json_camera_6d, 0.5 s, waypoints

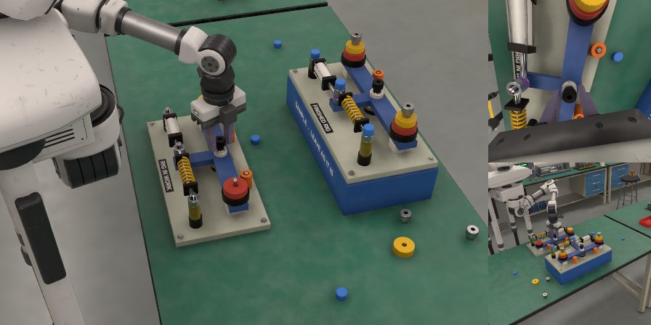R -53 -47 1458, 1 74 67, 80 -41 44, 33. Base. Camera 1837, -1 -74 -67
{"arm": {"position": [-0.053, -0.047, 1.458], "rotation": [-0.606, -0.533, 0.591, 0.796, -0.411, 0.445], "gripper": 0.033}, "base": [0.000, 0.000, 0.000]}

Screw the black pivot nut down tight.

{"arm": {"position": [-0.053, -0.047, 1.457], "rotation": [-0.654, -0.506, 0.562, 0.757, -0.443, 0.481], "gripper": 0.000}, "base": [0.000, 0.000, 0.000]}
